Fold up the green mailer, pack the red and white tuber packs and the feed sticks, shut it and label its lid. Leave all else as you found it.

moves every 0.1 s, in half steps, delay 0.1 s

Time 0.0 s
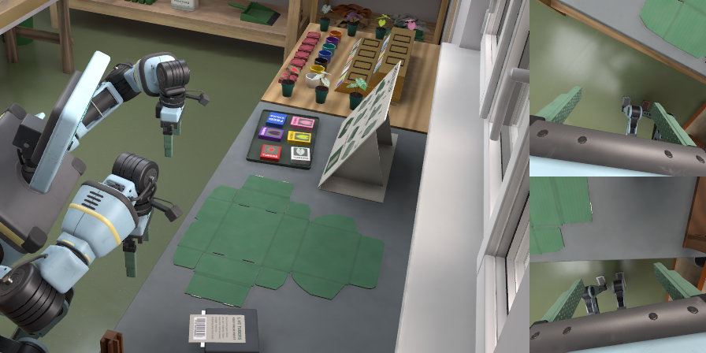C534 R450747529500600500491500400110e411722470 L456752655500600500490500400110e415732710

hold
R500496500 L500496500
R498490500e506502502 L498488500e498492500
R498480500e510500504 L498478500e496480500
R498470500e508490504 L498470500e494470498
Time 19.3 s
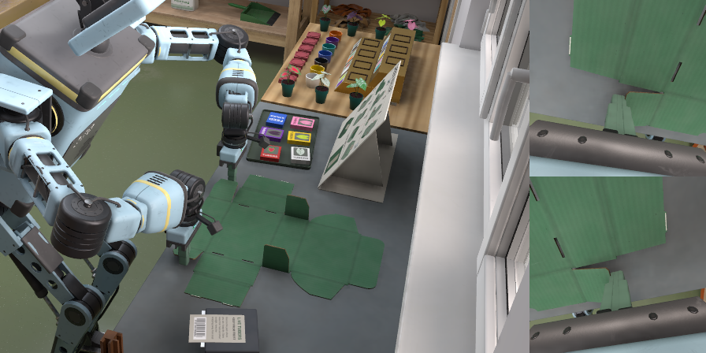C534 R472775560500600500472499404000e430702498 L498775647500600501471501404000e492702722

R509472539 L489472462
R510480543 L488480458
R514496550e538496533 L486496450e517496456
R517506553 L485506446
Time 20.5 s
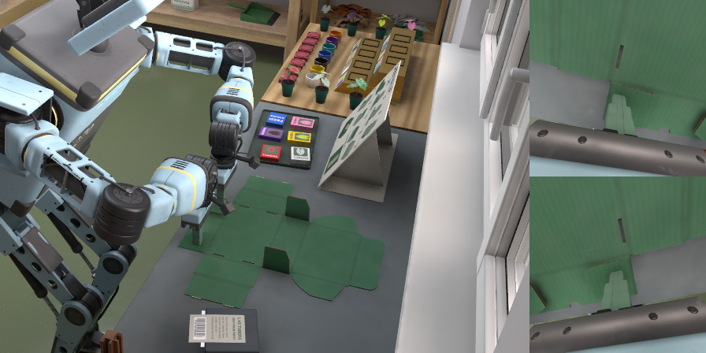C534 R478779582500600500472500404000e445706514 L492778625501600501471501404000e497706700

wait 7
R501492502 L500490500
R501476498 L501474502e502480508
R500458494e497470490 L503456503e502470508
R499444490 L504444505e503466510
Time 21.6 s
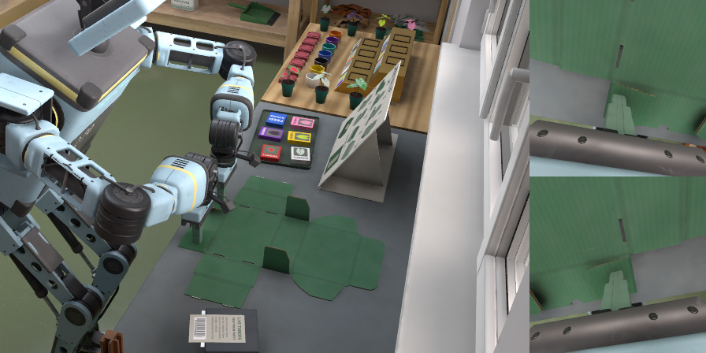C534 R478777582500600500472500404000e445705514 L492776625500600500471500404000e498705701

R499432484 L505432505
R501428481500498500500 L505430505501502502540
R513448494501484496500 L504452505501516502540
R524474510502472493500 L499482504500528500540
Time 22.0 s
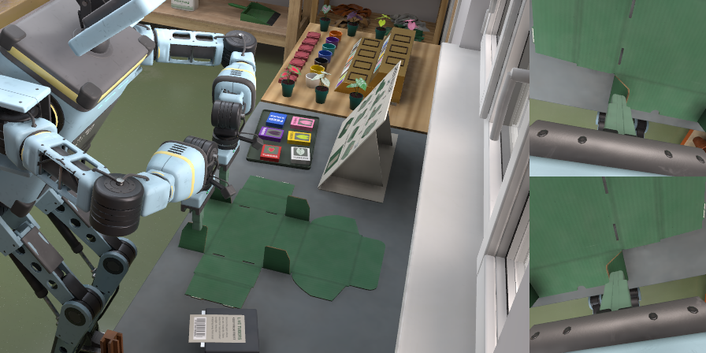C534 R478762579500600500473500404000e443697510 L493762626500600500470500404003e498697703

R535486521504466493500 L499496502500534500540
R538490525504464493540e516492518 L499498502500536500540
R534496524504462493540e513496515 L499498502500536500534
R526502520504462493540e510498512 L499496502500536500500
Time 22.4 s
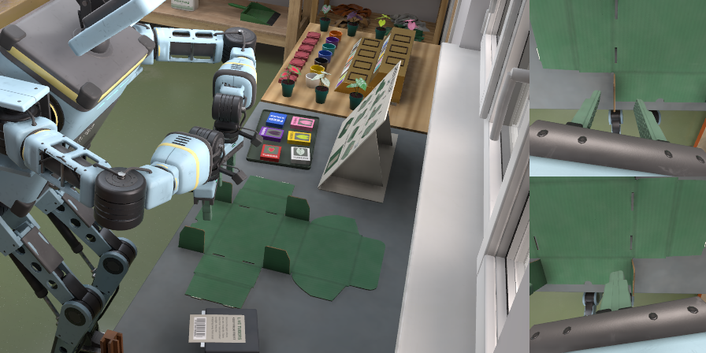C534 R485758582505600504497504400000e446695513 L492759627500600500448500414061e498696704

R524508518504464493540e506504507 L499496502500536500500
R526510518504464491540 L497496503500536500500
R529512521504464491540 L497498503500536500500
R527514523504464493532 L499498502500536500500
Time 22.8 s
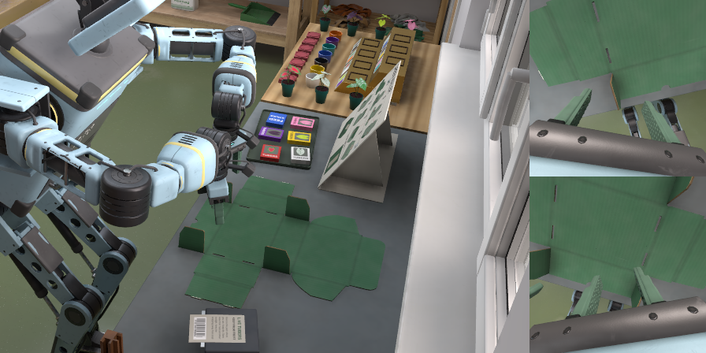C534 R491759586510599509526506404058e447696515 L492759628500600500427500432080e498695705

R527514523504464493500 L499498502500536500500e500490500
R529514523504464493500 L499498502502536499500
R529514523506462492500 L499496502502536499500
R529514523506462490500 L499498502500536500500
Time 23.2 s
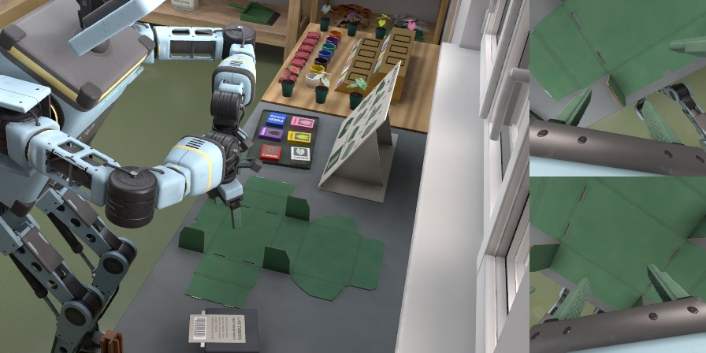C534 R497762592512598515552507415090e450699518 L492758628500600500411500455080e498694705

R527512523504464491500 L499498502500536500500
R527512523504464493500 L497498503500536500500
R529514523504464493500e512506521 L497498503500536500500
R527514523504464491500 L499500502500536500500
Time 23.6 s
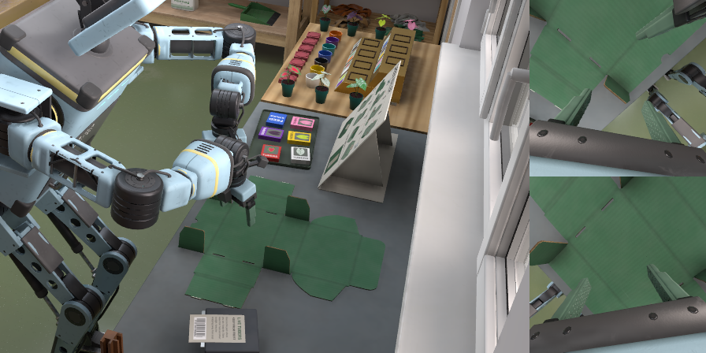C534 R503765597512597522574506433090e452702522 L491757629500600500402500482080e498693705

R524512520504464491500 L499500502500536500500
R522514519504464493500 L498500501500536500500
R519512515504466493500 L498500501500534500500
R514512513504470493500 L499504502500532500500e499496498
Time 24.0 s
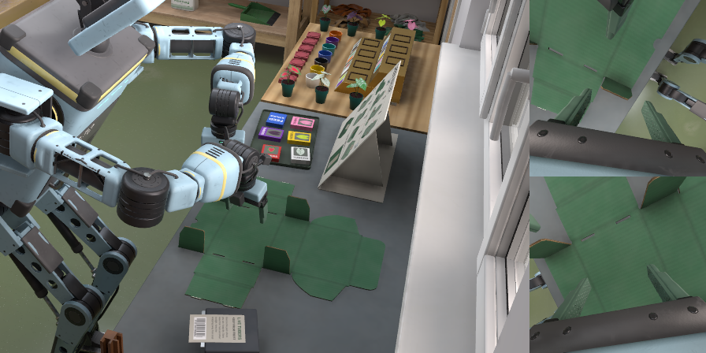C534 R509768601511595529590503456090e454705527 L491757629500600500400500509080e498693706

R511518509503480495500 L499518502500524500500
R513524511501488498500 L499532502500516500500
R513534511 L499548502
R508540506 L500558500500502500500
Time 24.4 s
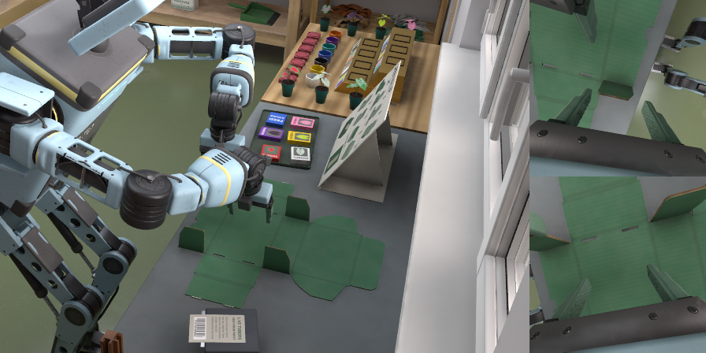C534 R512772604509594533596500472090e455708530 L490761630500600500404500528080e497695706

R505540503 L500556500
R502536499 L500542500
R500522500 L500524500
hold
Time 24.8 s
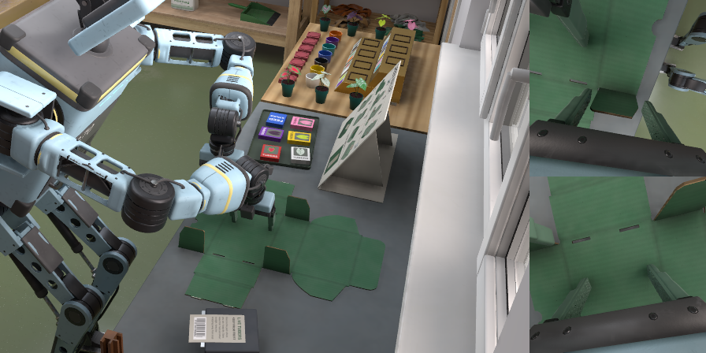C534 R513779605509594533596500472090e455712533 L490772630500600500404500529080e497701705

hold
hold
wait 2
L504500501
hold
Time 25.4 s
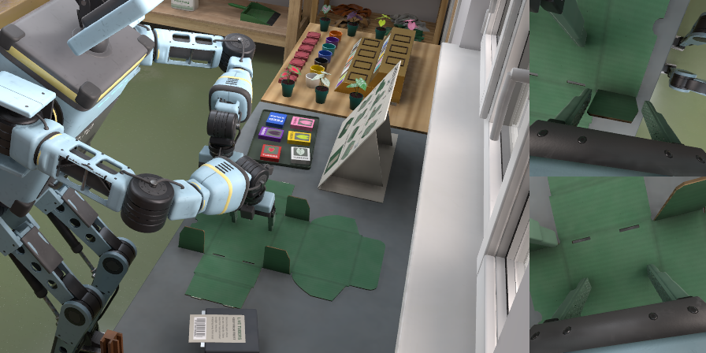C534 R513779605509594533596501472090e455713533 L490773630500600500404500529080e497702705

hold
hold
R499524498 L513502496e502492493
R499526498 L523502493
L517500495
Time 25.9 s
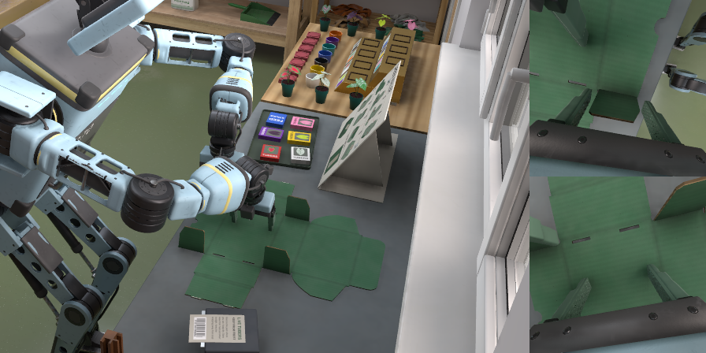C534 R513779605509594533596501472090e455713533 L491773630500600500404500529080e497701705

L508498498
L513482496
L523466493500500500500
L535462490
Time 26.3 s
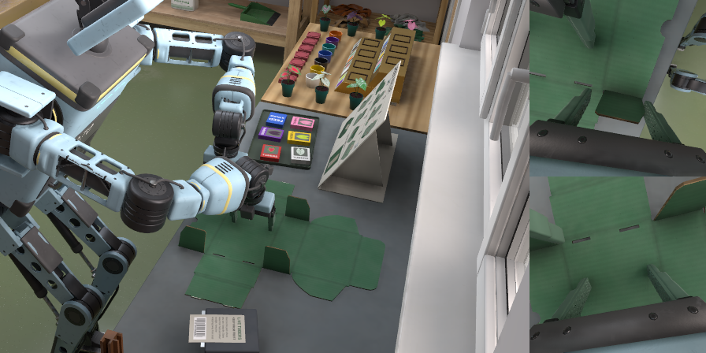C534 R513779605509594534596501472090e455713533 L493772629500600500404500529081e497700704

L542466488
R498528501 L546470487
L552476485
L556486484
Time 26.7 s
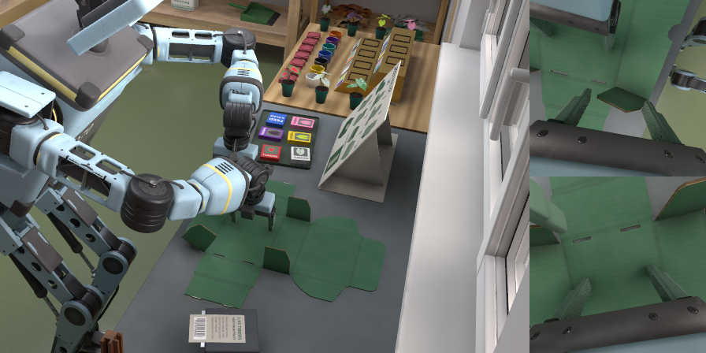C534 R514779605509594533596500472090e455713533 L500764627499600500404499529081e498696703

L556496486
L556506486
L554514487e503500481
L551518488
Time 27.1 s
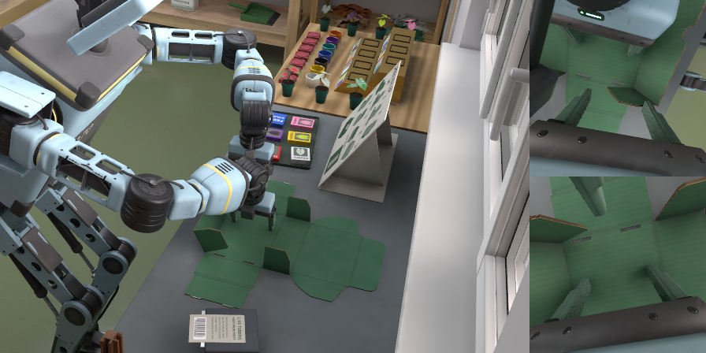C534 R514779605509594533596501472090e455713533 L511761624499600500404499529081e499696699

L543520490
L526516495
L512510499
hold
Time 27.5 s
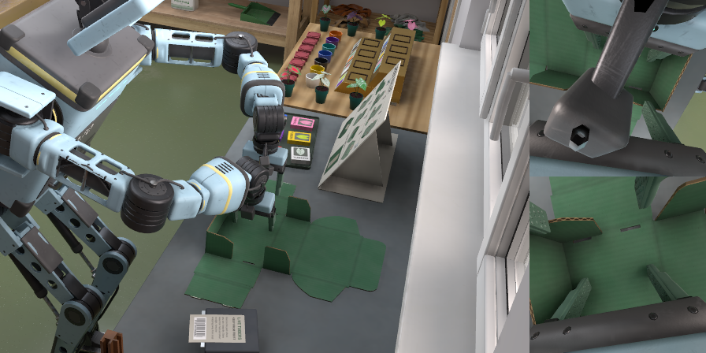C534 R514779605509594533596501472090e456713533 L518763621499600500404499529081e499696695

hold
R498510499e499494498
R497490497498500499460
R493456490499502498460
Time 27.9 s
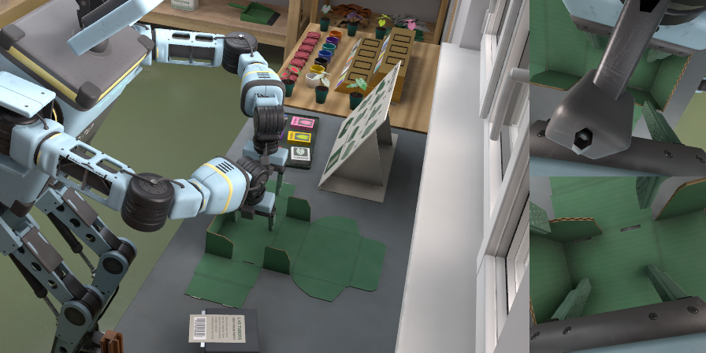C534 R513779605509594533596501472090e456712533 L518763621499600500404499529081e499696695

R489422484501502498460
R476410482500500500461
R463414486e487448460
R438440501e486458465
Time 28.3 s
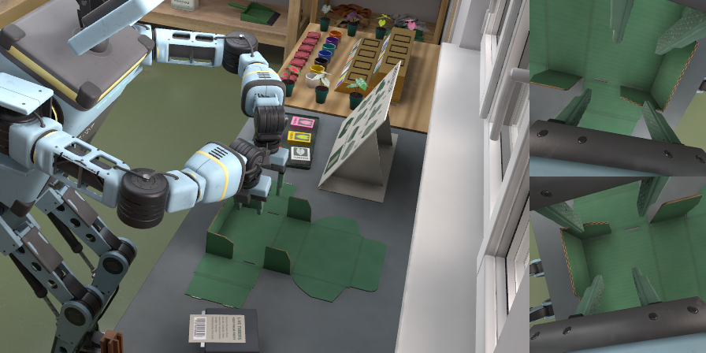C534 R509763601510594533596500471039e454705526 L519763621499600500404499529081e499696695

R421476520
R433520536
R460554541
R482578532
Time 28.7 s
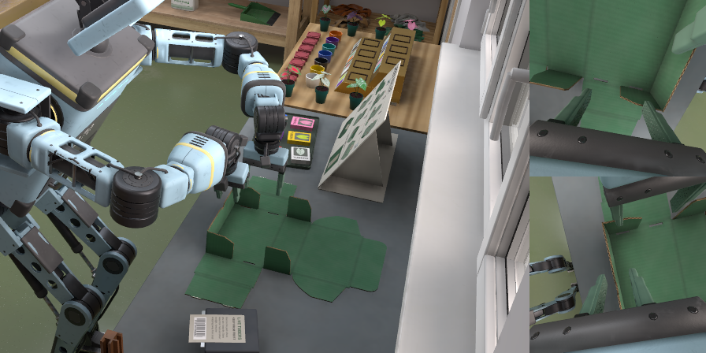C534 R495760606510594533596500471036e451700521 L519763621499600500404499529081e499696695

R498584521
R505568509e502532516
R503546503
R502524499
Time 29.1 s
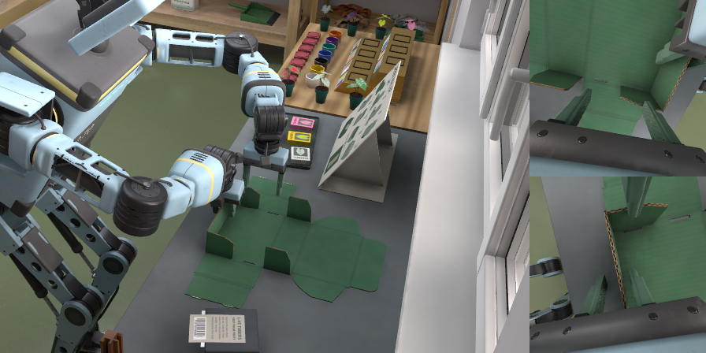C534 R494776610510594533596500471036e453709526 L519763621499600500404499529081e499696695

hold
hold
R499500498500500500465
hold
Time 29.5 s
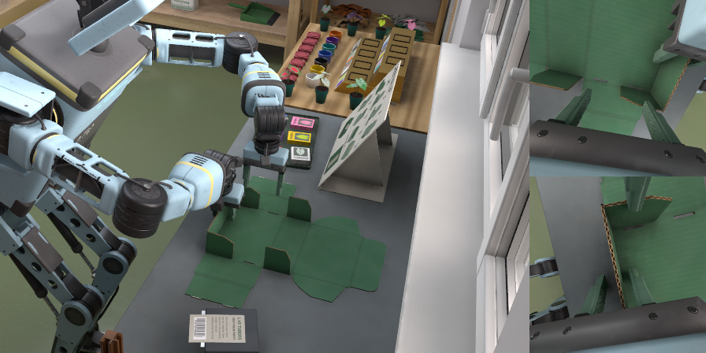C534 R494778611510594533596500471035e452711526 L519763621499600500404499529081e499696695

R502500499
hold
hold
hold
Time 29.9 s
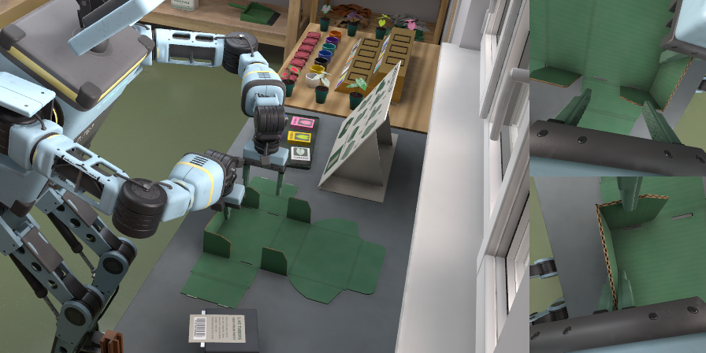C534 R494778610510594533595500470003e452711526 L519763621499600500404499529081e499696695

hold
hold
L508492498
L517476495499502496500
L546476485
